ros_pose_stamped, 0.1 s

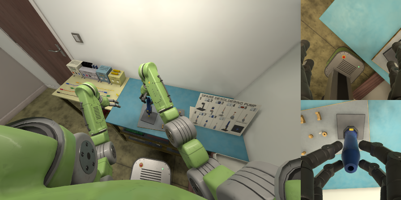R 498 84 284, 1 0 -100, 16 99 0, 25, tips 18 -20 146, 18 20 146, -18 21 146, -18 -20 146. L 415 360 233, 18 -2 -98, 60 -79 13, 126, tips 18 74 147, 18 -74 147, -18 -74 147, -18 74 147. Base. Camera 105 13 855, 57 9 -82, 15 -99 0
right_pose: {position: {x: 0.4981, y: 0.0841, z: 0.2842}, orientation: {x: 0.081, y: 0.997, z: 0.001, w: 0.004}}
right_gripper: {position: 0.0245}
right_thumb: {thumb_x: 0.0185, thumb_y: -0.0201, thumb_z: 0.1462}
right_index: {index_x: 0.0184, index_y: 0.0204, index_z: 0.1463}
right_middle: {middle_x: -0.0184, middle_y: 0.0208, middle_z: 0.1463}
right_ring: {ring_x: -0.0184, ring_y: -0.0199, ring_z: 0.1459}
left_pose: {position: {x: 0.4148, y: 0.3598, z: 0.2326}, orientation: {x: 0.943, y: 0.320, z: 0.081, w: 0.040}}
left_gripper: {position: 0.1261}
left_thumb: {thumb_x: 0.0184, thumb_y: 0.0740, thumb_z: 0.1466}
left_index: {index_x: 0.0184, index_y: -0.0741, index_z: 0.1465}
left_middle: {middle_x: -0.0184, middle_y: -0.0741, middle_z: 0.1465}
left_ring: {ring_x: -0.0184, ring_y: 0.0741, ring_z: 0.1465}
base: {forward: 0.0000, left: 0.0000, turn_left: 0.000}

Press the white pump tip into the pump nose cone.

right_pose: {position: {x: 0.4978, y: 0.0842, z: 0.2847}, orientation: {x: 0.081, y: 0.997, z: 0.001, w: 0.004}}
right_gripper: {position: 0.0269}
right_thumb: {thumb_x: 0.0182, thumb_y: -0.0208, thumb_z: 0.1464}
right_index: {index_x: 0.0184, index_y: 0.0223, index_z: 0.1460}
right_middle: {middle_x: -0.0184, middle_y: 0.0212, middle_z: 0.1460}
right_ring: {ring_x: -0.0184, ring_y: -0.0220, ring_z: 0.1462}
left_pose: {position: {x: 0.4145, y: 0.3598, z: 0.2327}, orientation: {x: 0.943, y: 0.320, z: 0.082, w: 0.040}}
base: {forward: -0.0001, left: 0.0001, turn_left: 0.000}
